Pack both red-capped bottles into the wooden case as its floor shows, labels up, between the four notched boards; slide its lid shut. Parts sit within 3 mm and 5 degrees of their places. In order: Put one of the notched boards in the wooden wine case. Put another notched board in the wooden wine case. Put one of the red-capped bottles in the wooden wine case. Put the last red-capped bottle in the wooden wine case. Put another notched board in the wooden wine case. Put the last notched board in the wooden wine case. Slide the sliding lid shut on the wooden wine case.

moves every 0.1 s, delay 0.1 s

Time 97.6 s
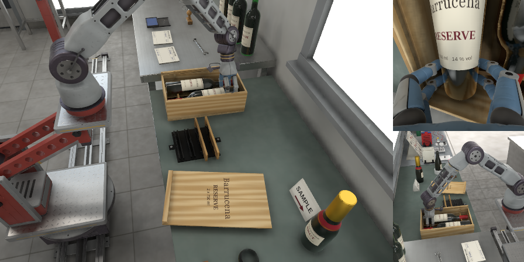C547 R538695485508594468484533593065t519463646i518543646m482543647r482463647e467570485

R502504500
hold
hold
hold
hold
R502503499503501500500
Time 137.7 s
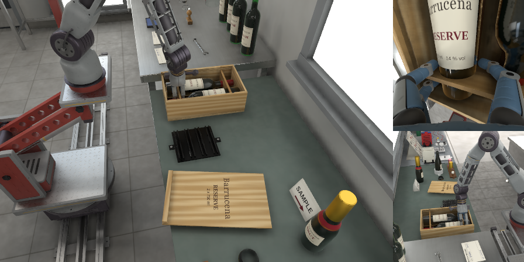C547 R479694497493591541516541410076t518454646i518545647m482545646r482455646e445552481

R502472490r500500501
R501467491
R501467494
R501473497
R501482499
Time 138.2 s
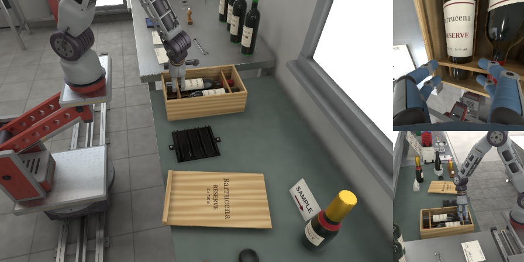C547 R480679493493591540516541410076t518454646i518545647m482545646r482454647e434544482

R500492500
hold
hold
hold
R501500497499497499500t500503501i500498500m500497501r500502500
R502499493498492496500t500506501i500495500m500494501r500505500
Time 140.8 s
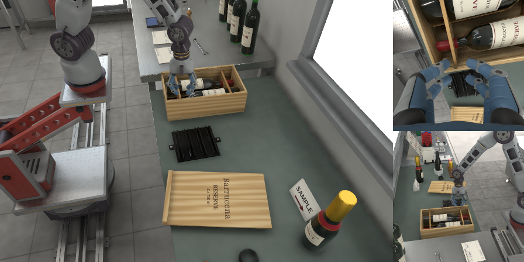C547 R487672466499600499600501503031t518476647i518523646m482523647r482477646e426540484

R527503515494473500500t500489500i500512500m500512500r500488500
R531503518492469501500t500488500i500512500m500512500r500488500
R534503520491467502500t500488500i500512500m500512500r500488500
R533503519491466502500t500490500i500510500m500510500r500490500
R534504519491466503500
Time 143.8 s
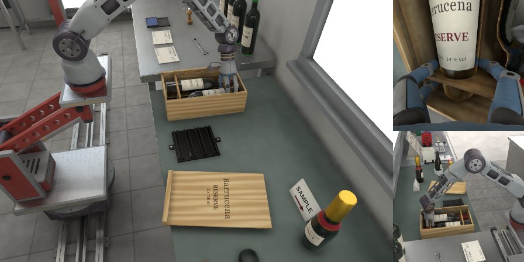C547 R538695486507591459484541590076t518454647i518546647m482546647r482455646e466573505

R500501500
hold
Rr500498501
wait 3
Rt500501500i500499500
Rt500504500i500496500m500496500r500503500
Rt500505500i500495500r500504499
Rt500505500i500495500m500495500
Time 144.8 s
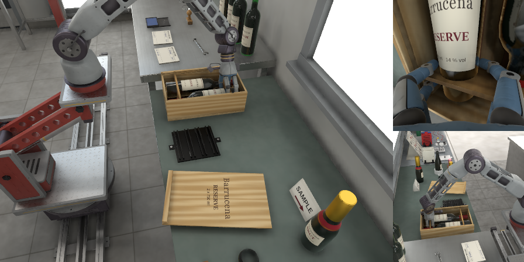C547 R538696486507591459484541590074t518455647i518545647m482545647r482454647e466573505

Rt500505500i500501500m500501500r500504500
Rt500499500i500501500m500501500r500505500
Rt500499500
Rt500503500i500495500m500495500
Rt500520497i500472496m500472496r500526495
Rt500534491i500453486m500453486r500545485
Rt500540486i500445478m500445478r500554477
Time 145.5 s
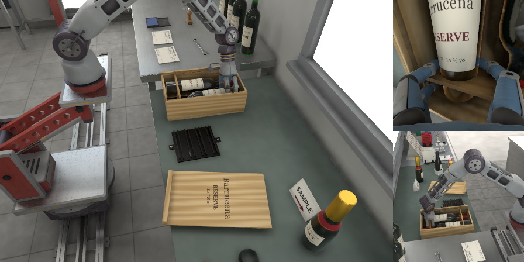C547 R538696485507591460484541590068t518460647i518543647m482543647r482460647e466573505

hold
hold
R500500501499500499500
R500500501497500499500t500538487
R499500501496500499500
R499500501495500499500
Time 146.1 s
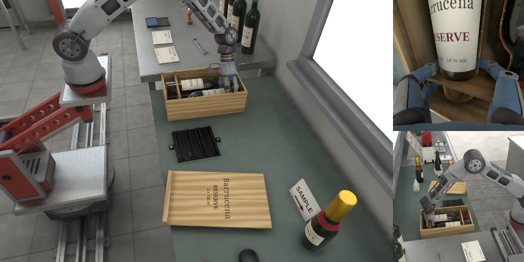C547 R538696485508590457484543589065t518461646i518542646m482542647r482461646e466573505

hold
hold
Rt500535489i500450482m500450482r500548481
Rt500516497i500475496m500475496r500524495
Rt500499500i500500501m500500501r500500501
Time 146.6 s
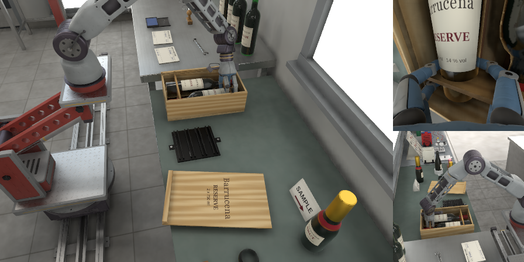C547 R538696486508589454485547587065t518461646i518542646m482542647r482461646e466573507

Rm500501500
Ri500501500r500499500
Rt500501500m500500499
Rt500499500i500501500m500501500r500499500
R500500501t500496500i500504500m500504500r500497500
hold
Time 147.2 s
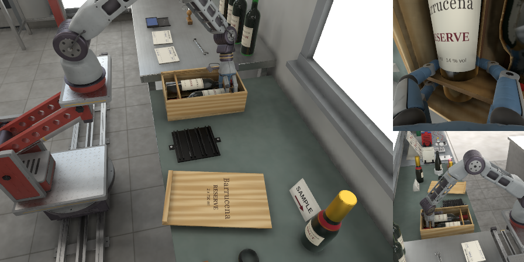C547 R538696486509588454485547587071t518458647i518545647m482545647r482458647e466573507

R500500500i500502500m500502500
Ri500499500m500499500r500498500
R500496502i500498500m500498500
R499491505
R498482508m500498500
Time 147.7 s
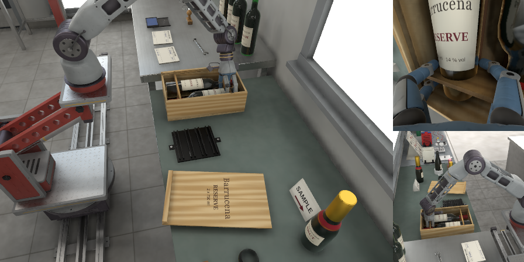C547 R538695486508588454485547587076t518455647i518547647m482547647r482455647e466573507

R498475511
R498469511
R498466508
R499470505
R500479503
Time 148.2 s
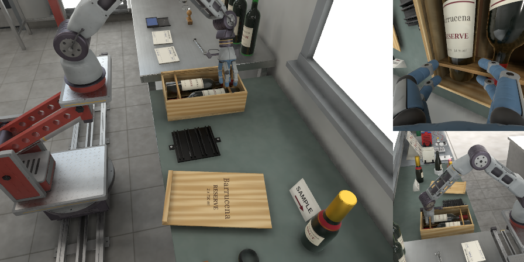C547 R537680491509588454485547587075t518455647i518546647m482546647r482455647e460566509

R500489501
hold
hold
R497498494501502499500t500501500
R494496486502505498500t500504500i500496500m500496500r500504500
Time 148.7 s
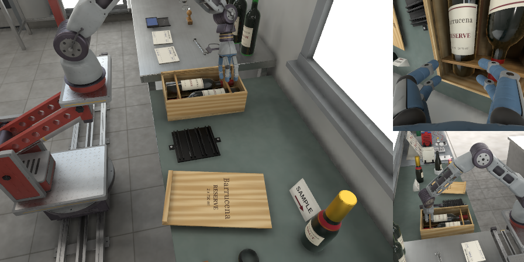C547 R536676491508589454486546587075t518455647i518546647m482546647r482455647e457562508

R488492474504508496500t500508500i500493500m500493500r500507500
R482490463506512495500t500510500i500490500m500490500r500510500
R476488451508516493500t500511500i500489500m500488500r500511500
R473489444510519492500t500511500i500488500m500488500r500512500
R471489440510521491500t500511500i500488500m500488500r500512500
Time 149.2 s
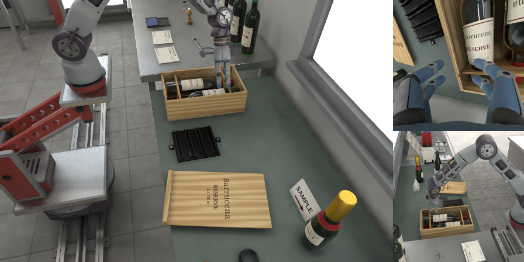C547 R528672473508592462508538592053t518467647i518536647m482535647r482465647e450555499

R471491440510522491500t500505500i500488500m500489500r500511500
R471494441510522492500t500505500i500494500m500494500r500506500
R471496440510522492500t500501500m500499500r500502500
R472498440509523493500t500510497i500488496m500488496r500513496
R471500440509523493500t500501500i500498500m500498500r500502500
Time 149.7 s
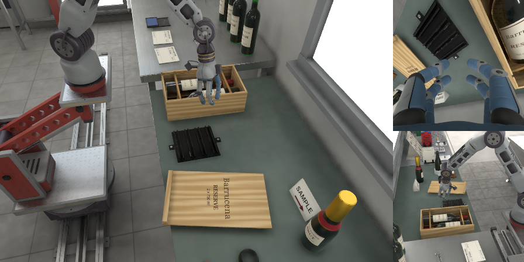C547 R512668443511596476548516586032t518476647i518524647m482524647r482476647e438547481

R471503440509523493500t500505499i500492498m500492498r500508498
R471506440509523493500t500498501i500504501m500504501r500495501
R471509440508522493500t500499501i500503501m500503501
R471511441508522493500
R471513441508522494500
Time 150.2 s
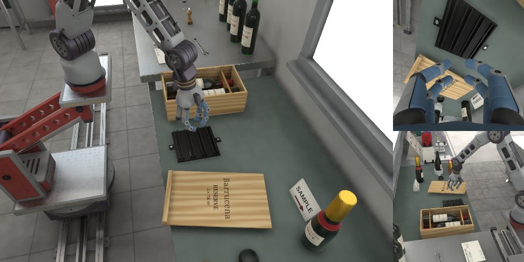C547 R497671412516598486580495560026t518479646i518521646m482520646r482479646e430547463

R472515442508522494500
R472517442508522494500
R472520443508521494500
R472523444508521494500
R473524446508520494500
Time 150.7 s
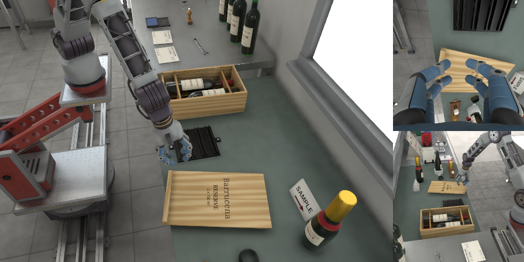C547 R482680382523597494595479523028t518478647i518522647m482521647r482478646e425554443

R477525452508517496500
R482525461507514497500
R492523476504509498500
R499518489501504499500
R502510497500501500500
